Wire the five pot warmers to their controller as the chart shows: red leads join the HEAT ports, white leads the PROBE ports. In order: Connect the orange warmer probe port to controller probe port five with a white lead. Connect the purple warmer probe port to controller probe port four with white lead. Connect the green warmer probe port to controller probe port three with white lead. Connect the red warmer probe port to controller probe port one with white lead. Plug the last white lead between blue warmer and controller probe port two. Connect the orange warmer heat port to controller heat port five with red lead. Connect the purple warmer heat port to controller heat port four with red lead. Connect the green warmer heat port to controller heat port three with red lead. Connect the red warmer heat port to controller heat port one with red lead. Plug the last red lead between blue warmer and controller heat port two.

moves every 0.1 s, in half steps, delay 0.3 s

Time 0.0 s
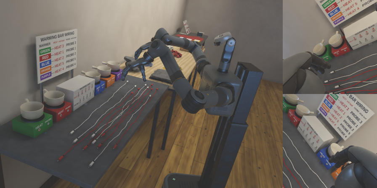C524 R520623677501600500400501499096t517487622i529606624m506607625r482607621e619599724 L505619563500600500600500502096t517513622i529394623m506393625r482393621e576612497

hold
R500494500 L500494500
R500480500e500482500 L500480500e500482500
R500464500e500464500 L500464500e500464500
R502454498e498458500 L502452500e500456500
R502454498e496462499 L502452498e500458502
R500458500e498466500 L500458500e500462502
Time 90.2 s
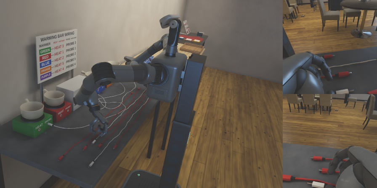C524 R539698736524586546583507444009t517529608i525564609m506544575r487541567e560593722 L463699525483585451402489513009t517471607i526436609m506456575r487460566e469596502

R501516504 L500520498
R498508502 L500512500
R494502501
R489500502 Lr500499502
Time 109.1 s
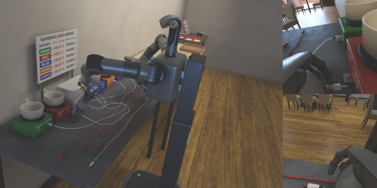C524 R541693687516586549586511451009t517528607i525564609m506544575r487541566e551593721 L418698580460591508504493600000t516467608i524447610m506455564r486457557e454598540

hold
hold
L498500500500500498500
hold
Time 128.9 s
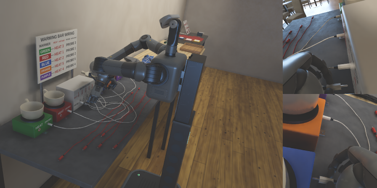C524 R457699691465593489561531572000t517535608i525555609m506545563r486543556e521596709 L433697623467594510497489599000t517466608i525446609m506455563r486457556e458608571

R500500500500494502500 L496498501500504498500
R498500502500490502500 L491498504500506498500
R495500503 L491498504500504498500
R493500503 L493500503
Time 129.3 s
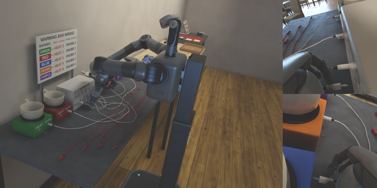C524 R456699691465593488560532574000t518534608i525555609m506545563r486543556e521596710 L432697623468594510498489599000t517466608i525446609m506455563r486457556e458608570

R491500502 L493500503
R489500504 L493500503
R485500503t503513494i499488492 L491500502
R483498503t504515492i499485490 L489500504
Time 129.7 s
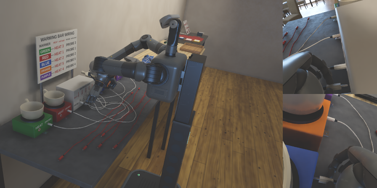C524 R455699691465593487558532575000t517534608i525555609m506545563r486543556e521596709 L431697624469594511500488599000t517466608i525446609m506455563r486457556e458608571

R485498503t505518491i499483488 L484500507
Rt505520489i499482486 L484500509t505487493i499512491
Rt506522487i499480484 L486500507t505484492i499514490
Rt506524485i498478482 Lt506482491i499517488
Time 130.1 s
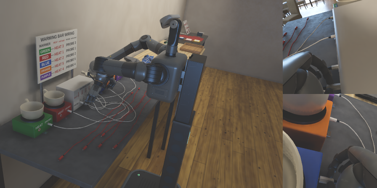C524 R454699692465593487558532575000t517535607i525555609m506545563r486543556e520597709 L429697625469594511500488599000t517466608i525446609m506455563r486457556e458609572

Lt506480489i499519486
Lt506478487i498521484
Rt507523486 Lt507476485i499522481
hold
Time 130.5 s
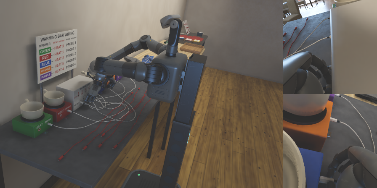C524 R453699692465593488558532575000t516536607i525555609m506545563r486543556e520597709 L428697625469594511500489599000t517465608i525445609m506455563r486457556e459609572

R490500500 L489500504
R485500501 L485502505
R479500502 L478502508
R474500505 L476502509
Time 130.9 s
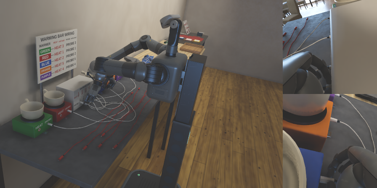C524 R453699692465593488558532575000t516536607i525555609m506545563r486543556e520597709 L428697625469594511500488599000t516465608i525445609m506455563r486457556e459609572

R474500505 L476502509
hold
R483502503500498502500 L478500508t506479486i498523482
hold
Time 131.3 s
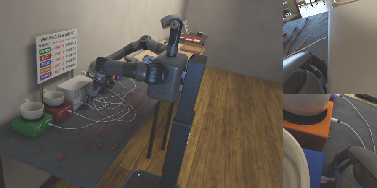C524 R452699692465593488558532575000t516536607i525555609m506545563r486543556e519598708 L427697626469594511500489599000t515464607i525445609m506455563r486457556e459610573

hold
R494500501 L481500512
R502498500t506517490i499482487e502488500 L474500515
R502500500t502506497i500493496
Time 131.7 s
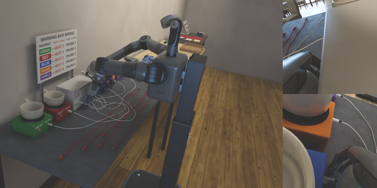C524 R452699692465593488558532575000t516536607i525555609m506545563r486543556e519598708 L426697626469594511500488599000t514463607i525445609m506455563r486457556e459610574

Rt499500500i500501500
R500500500t499499500 L482498511
Rt499498499i500501499 L482498511500504502500
Rt500497499i500501499
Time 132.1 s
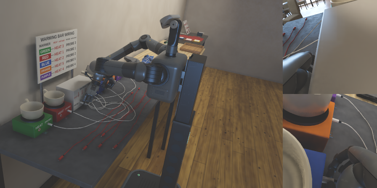C524 R452698692464593488557532575000t517536608i525556610m506545563r486543556e519596708 L425697626469595511499489599000t511462605i525445609m506455563r486457556e459610574

R497504504t500497500i500503500
Rt500499500i500503500
Rm500500502r500499502
Rt501500500m500500506r500499505
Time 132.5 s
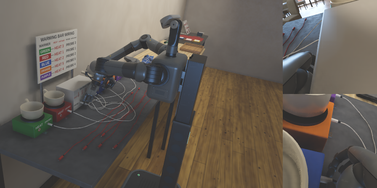C524 R453698692464592487557532575002t516533607i525558610m506545563r486543556e520596708 L425697626469594511500489599000t511461605i525444609m506455563r486457556e460610574

Rm500499508r500498506
R495506503i500500499m500499507r500498506
Rm500500505r500499505 L482498511
R496504501t501500500m500500504
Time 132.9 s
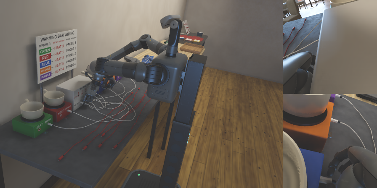C524 R453698692464592488557532575004t516532607i525561610m506544567r487542560e520596709 L425697626469594511500489599000t511461605i525444609m506455563r486457556e460610574

R498504502r500500502
R511504498502504502500
R526504493503506507500t500497500i500503500
R537504487502508509500t500496500
